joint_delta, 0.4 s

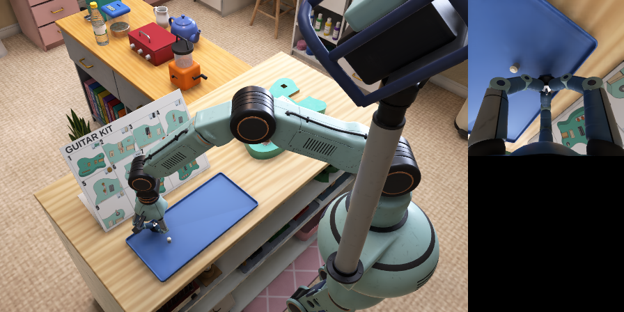R joints -45 59 72 -4 46 47, 435 445 32, 0 0 -100, 100 1 0, 10, tips 0 -12 131, 12 6 132, -11 6 131. Torso joints 321. Base. Camera -225 743 1105, 49 -47 -74, -68 -73 1

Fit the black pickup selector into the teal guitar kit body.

R524410567503522456490t500504498i493496496m506496496 B500500500
